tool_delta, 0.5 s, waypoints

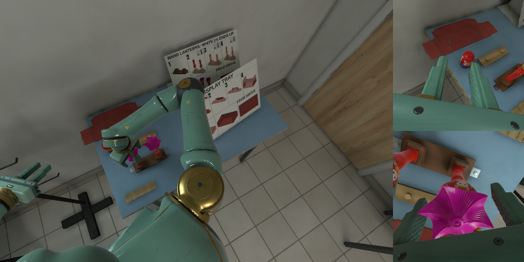R -253 829 253, 0 100 0, -47 0 -88, 83. L -516 698 166, 18 54 82, 98 -1 -21, 30. Base. Camera 997, 3 91 41, 100 -3 0

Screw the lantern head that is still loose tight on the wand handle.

R501500500500500496460 L500501500500500500500 B500500500
